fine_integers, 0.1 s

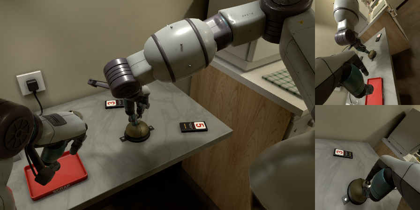R 740 -310 77, -1 -1 -100, 28 -96 1, 9, tips 21 37 153, 23 77 155, 9 55 87. L 671 7 187, 32 -1 -95, -15 99 -6, 19, tips 21 -31 153, 22 -85 155, 9 -54 93. Camera 244 200 640, 51 -64 -58, -77 -64 2
74040,-31017,7714,31033,4471,-108,856,2116,3698,15296,2339,7738,15504,866,5451,8656,67070,733,18727,-2332,28119,-566,1855,2100,-3089,15322,2248,-8521,15474,863,-5447,9287

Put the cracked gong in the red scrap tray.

74232,-31084,7799,29057,11876,69,0,2251,5037,14952,2552,6270,15015,864,5443,8397,67093,679,18748,-2338,28114,-540,1855,2114,-3099,15323,2214,-8496,15515,849,-5466,9295
